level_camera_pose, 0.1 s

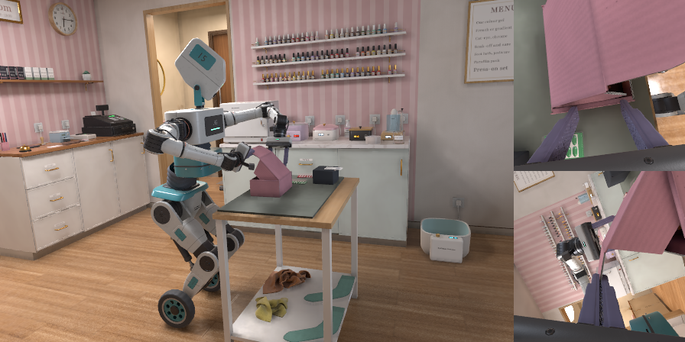R -41 276 1822, 36 0 93, -47 87 18, 2. L 84 396 1982, -14 94 -31, -93 -1 37, 72. Base. Camera 496, -1 20 98, 100 5 0
R490569705536500593453587518002 L521599746486594469407499537072 B500500500

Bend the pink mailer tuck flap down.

R490572705537500593486599506000 L521600746486594469407498537072
